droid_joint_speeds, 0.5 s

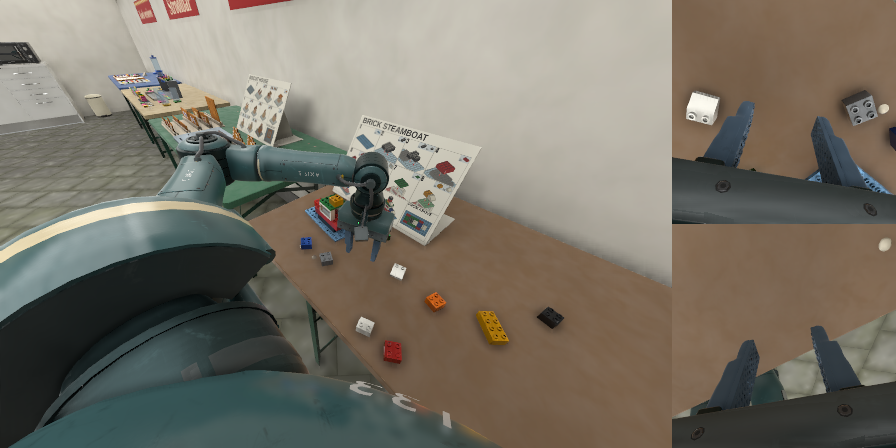R joints 112 89 -113 128 90 -89 -123, 321 -365 884, 0 0 -100, -30 -95 0, 48. L joints 81 69 -85 120 -95 89 72, 384 296 858, 0 2 -100, -37 93 1, 53. Torso joints 320. Base. Head 47 40. Camera 87 63 1257, 52 56 -64, 74 -68 0

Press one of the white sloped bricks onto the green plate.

[0.00, 0.00, 0.00, 0.00, 0.00, -0.01, 0.00, 0.56, -0.13, -0.31, -0.19, 0.61, -0.29, -0.06, 0.92, 0.52, -0.002, 0.000, 0.000, 0.000, 0.00, 0.00]
